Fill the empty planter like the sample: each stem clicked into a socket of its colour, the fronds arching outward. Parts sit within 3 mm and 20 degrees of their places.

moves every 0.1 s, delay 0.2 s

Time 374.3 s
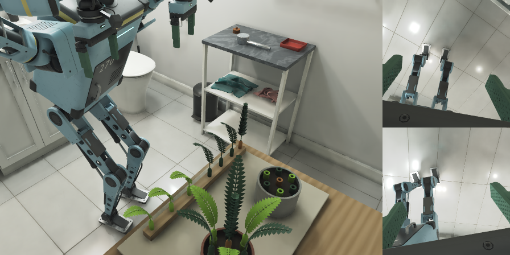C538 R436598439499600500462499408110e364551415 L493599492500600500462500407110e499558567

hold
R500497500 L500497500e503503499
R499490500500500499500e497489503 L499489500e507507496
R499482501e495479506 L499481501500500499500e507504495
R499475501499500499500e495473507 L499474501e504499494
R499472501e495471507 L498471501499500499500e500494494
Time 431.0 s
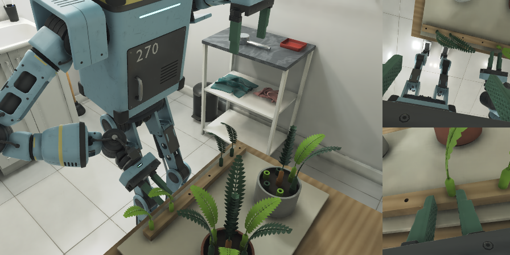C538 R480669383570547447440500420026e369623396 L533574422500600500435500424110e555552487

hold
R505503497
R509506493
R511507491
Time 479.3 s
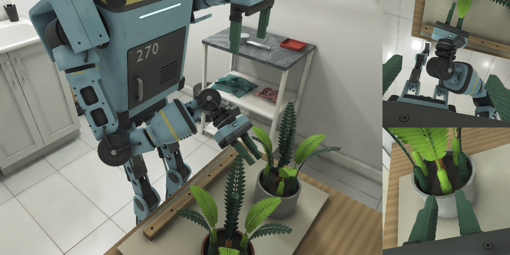C538 R542650407561550438428501430038e441651417 L533574422500600500435500424110e555552487

R477495524
R484496518e494503506
R490498511
R496499504
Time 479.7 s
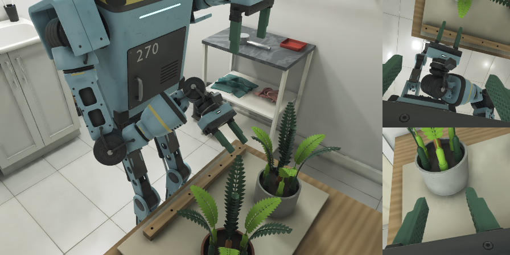C538 R532648418560550438428500430049e436653421 L532573422500600500435500424110e555552487

hold
hold
R500500500
hold
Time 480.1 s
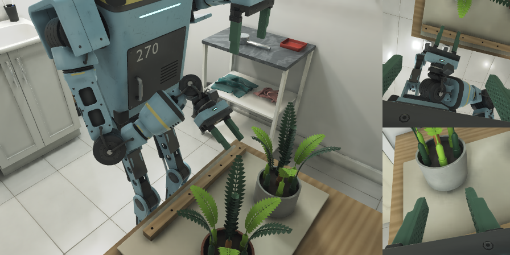C538 R531648419560550438428500430049e436654421 L533574422500600500435500424110e555552487

hold
R500500500
hold
hold
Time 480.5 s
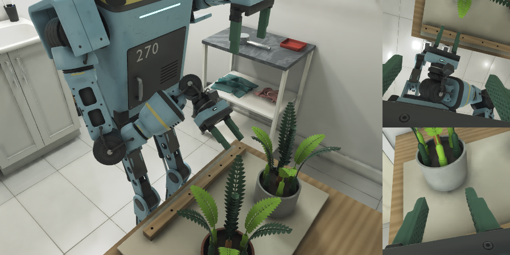C538 R531648419560550438428500430049e436654421 L533574422500600500435500424110e555552487

hold
hold
hold
hold
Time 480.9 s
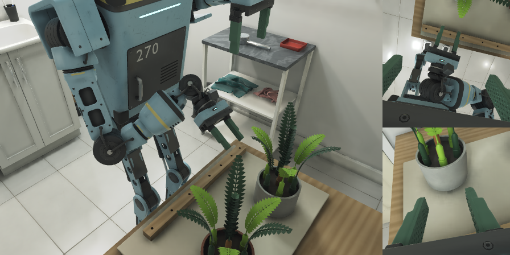C538 R531648419560550438428500430049e436654421 L533574422500600500435500424110e555552487

done
